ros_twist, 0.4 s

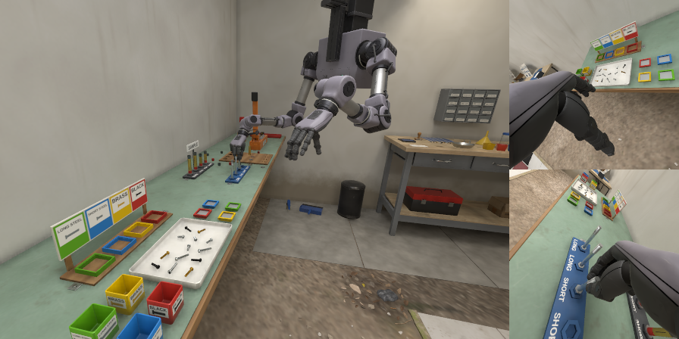R 502 -270 82, 1 2 -100, 84 54 2, 5, tips 15 36 124, 21 56 125, 5 55 125, -12 42 58, -28 40 53. L 592 425 282, 0 0 -100, -100 0 0, 96, tips 15 12 123, 26 -105 124, 5 -106 125, -16 -106 122, -40 -102 103. Base. Camera 1080 1004 464, -45 -84 -31, -88 47 2

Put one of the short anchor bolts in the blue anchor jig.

right_twist: {linear: {x: -0.001, y: 0.000, z: -0.005}, angular: {x: 0.00, y: 0.00, z: -0.01}}
right_gripper: {position: 0.000}
right_thumb: {thumb_x: 0.002, thumb_y: 0.012, thumb_z: -0.003}
right_index: {index_x: -0.003, index_y: -0.005, index_z: -0.002}
right_middle: {middle_x: 0.000, middle_y: -0.007, middle_z: -0.002}
right_ring: {ring_x: 0.000, ring_y: 0.002, ring_z: -0.003}
right_little: {little_x: 0.001, little_y: 0.001, little_z: -0.002}
left_twist: {linear: {x: 0.000, y: 0.000, z: 0.000}, angular: {x: 0.00, y: 0.00, z: 0.00}}
left_gripper: {position: 0.096}
left_thumb: {thumb_x: 0.000, thumb_y: 0.000, thumb_z: 0.000}
left_index: {index_x: 0.000, index_y: 0.000, index_z: 0.000}
left_middle: {middle_x: 0.000, middle_y: 0.000, middle_z: 0.000}
left_ring: {ring_x: 0.000, ring_y: 0.000, ring_z: 0.000}
left_little: {little_x: 0.000, little_y: 0.000, little_z: 0.000}
cmd_vel: {linear: {x: 0.000, y: 0.000}, angular: {z: 0.000}}
